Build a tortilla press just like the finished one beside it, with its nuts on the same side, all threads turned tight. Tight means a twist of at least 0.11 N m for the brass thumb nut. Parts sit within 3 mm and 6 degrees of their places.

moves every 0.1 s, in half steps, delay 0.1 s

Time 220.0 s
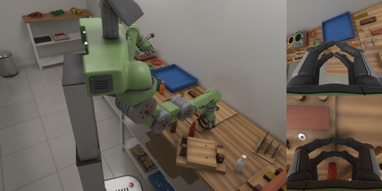C536 R614732482510599498557493418013t518485632i518514631m482506631r482494630e550656433 L524654585549571550538535414007t518513646i518490647m482488646r482512646e479671508

R620430440494490459500 L620532452501502502500i500495500r500504500
R621430437495490456500 L618534444504508507500
R620428436494490455500 L612536438504514511500
R617428430493492453500 L608538431505518516500m500501500
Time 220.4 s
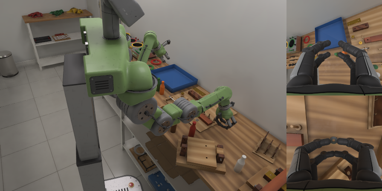C536 R640717470538592497558473423013t518485632i518514631m482506631r482494630e553655427 L550662575547572550533538414018t518517647i518483647m482482647r482518647e488674504

R613426428493492453500 L605540426505522520500
R608422424494492450500 L602538421505526525500
R605416421493492449500 L597538417506530526500
R596412419490492448500 L590538409506534526500
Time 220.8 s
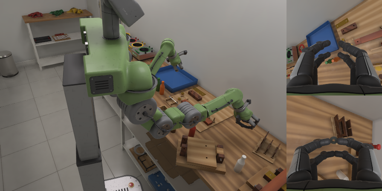C536 R666700454567574495549451428013t518485632i518514631m482506631r482494630e555658419 L572671559543578546512545412019t518517647i518483647m482483647r482518647e498673500

R591406418489490446500 L585538405505536527500
R580402415488488444500 L581538401505538527500
R570394414486488441500 L576538397503540528500
R558386414482486439500 L571538393503540528500
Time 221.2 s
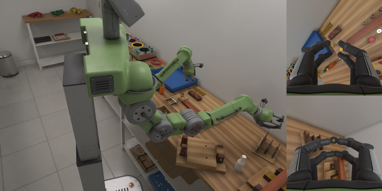C536 R687676434593538496528426438013t518485632i518514631m482506631r482494630e557662411 L593681536535586537473547416019t518517647i518483647m482483647r482518647e509670495

R543384416478484436500 L565540391503542528500
R523384421476480433500 L559540388500546528500
R503390426472478433500e493504446 L552540385499546526500e559496470
R478402436467476433500 L547540384496548525500e560500464
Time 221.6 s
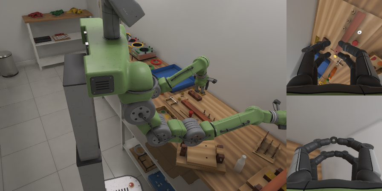C536 R694651418599492507496411455013t518485632i518514631m482506631r482494630e556664400 L606690511526592529439539431019t518517647i518483647m482483647r482518647e520666488

R458418448462472436500e489500446 L542540382496550525500e552486462
R434442460457470440500e486520445 L533542380496550525500
R418468472455468443500e485526448 L528542379495552524500
R404498483450468448500e483528452 L523542379492552521500
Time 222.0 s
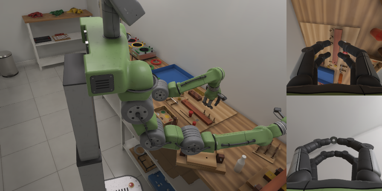C536 R685638410587461530467409476013t518485632i518514631m482506631r482494630e552667389 L614698489518596520414525455019t518517647i518483647m482483647r482518647e530662479

R395526492448468452500 L516544379489552521500
R390558498444468457500 L510544380489554521500
R389582501442468462500 L507544382490554518500
R392606502446470467500 L501544392488548514500
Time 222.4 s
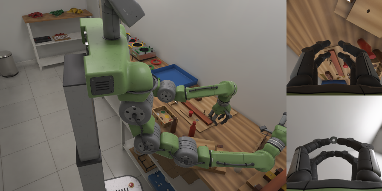C536 R660648409560457568439421503013t518485632i518514631m482506631r482494630e546674380 L618709458506600508400506496019t518517647i518483647m482483647r482518647e538656469

R396616501448472471500 L495542410487542510500
R401624501451474476500 L495534440490530506500
R405628501453476479500 L496526465493518504500
R410630502455476483500t500506496i500493497e488510484 L496512486
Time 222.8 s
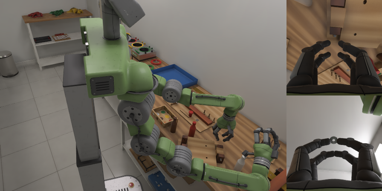C536 R641671409542473587426435516013t518485632i518514631m482506631r482494630e540680376 L617717444500600502402500518019t518517647i518483647m482483647r482518647e542650464

R415630502459476485500e490506487
R417630501463478485500
R420628503467478487500
R431608506473482490500
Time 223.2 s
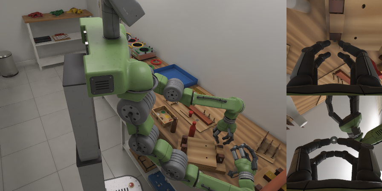C536 R623699409526496596416450521013t518485631i518514632m482506631r482494630e536683374 L617718443500600500402500520019t518517647i518483647m482483647r482518647e542650463

R444586508479486492500
R458564508485488495500
R472542507489492497500
R484520505
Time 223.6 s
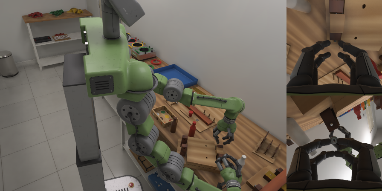C536 R613717410517508598412457518013t518486631i518515632m482506631r482494630e534685374 L617718443500600500402500519019t518517647i518483647m482483647r482518647e542650463

R492506502497498499500
hold
hold
hold
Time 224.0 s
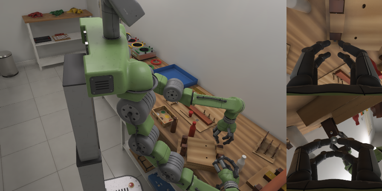C536 R612719410516510598411458518013t518486631i518515632m482506631r482494630e534685374 L617718443500600500402500519019t518517647i518483647m482483647r482518647e542650463

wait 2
R496496505t500504498i500492495 L495498503
hold
L495498503
hold
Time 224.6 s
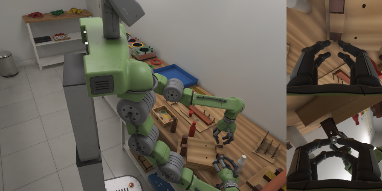C536 R612719411516510598411458518013t518485632i518514631m482506631r482494630e534685375 L617718443500600500402500519019t518517647i518483647m482483647r482518647e542650464

hold
L496514509
L497528514498502501500
L496530509
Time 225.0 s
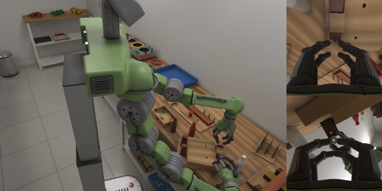C536 R612719411516510598411458518013t518485632i518514631m482506631r482494630e534685375 L617721444499600500402499520019t518517647i518483647m482483647r482518647e543650464

L498522504
L495514499
L495504496
L493500497
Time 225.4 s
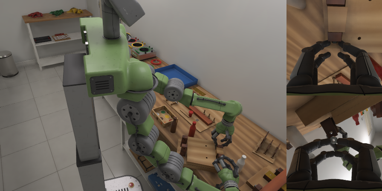C536 R612719411516510598411458518013t518485632i518514631m482506631r482494630e534685375 L617725444499600500402499520019t518517647i518483647m482483647r482518647e543650464

hold
Lt500497500i500504500m500503500r500497500
Lt500495500i500506500m500505500r500495500
Lt500495500m500505500r500495500
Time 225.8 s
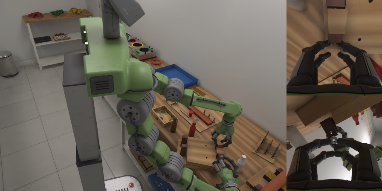C536 R612719411516510598411458518013t518485632i518514631m482506631r482494630e534685375 L617725444499600500402499520015t518515647i518485647m482485647r482516647e543650464

Lt500499500i500507500m500505500r500495500
Li500502499m500505500r500495500
Lm500505500r500495500
Lm500505500r500495500
